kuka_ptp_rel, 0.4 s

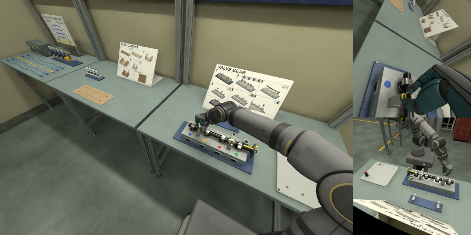R joints 26 28 73 103 -28 35 0, 427 302 106, -1 -2 -100, 57 82 -2, 2, tips 11 28 104, 13 49 105, 6 37 54. Torso joints 452. Base. Camera 10 198 597, 62 35 -71, 49 -87 0

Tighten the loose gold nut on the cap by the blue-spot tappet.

PTP_REL {A1 -32.48, A2 -0.72, A3 -22.82, A4 -6.69, A5 -23.61, A6 24.86, A7 65.59}
GRIP(0.0)
SET_middle({middle_x 0.0, middle_y 1.0, middle_z -1.1})
